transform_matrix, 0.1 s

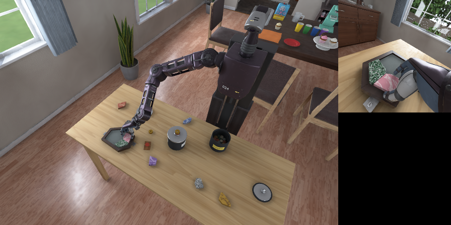R 496 -452 35, 33 9 -94, 27 -96 0, 33, tips 12 8 105, 13 70 106, 5 36 61, -8 34 52, -18 33 48. Base. Camera 937 104 1049, -56 -33 -76, -53 85 2
matrix: 0.904 0.266 0.333 0.496 0.251 -0.964 0.090 -0.452 0.345 0.002 -0.938 0.035; gripper: 0.033; thumb: 0.012 0.008 0.105; index: 0.013 0.070 0.106; middle: 0.005 0.036 0.061; ring: -0.008 0.034 0.052; little: -0.018 0.033 0.048
base: 0.000 0.000 0.000

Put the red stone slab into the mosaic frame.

matrix: 0.904 0.267 0.334 0.496 0.251 -0.964 0.091 -0.452 0.346 0.002 -0.938 0.048; gripper: 0.040; thumb: 0.012 0.003 0.105; index: 0.013 0.075 0.106; ring: -0.008 0.034 0.054
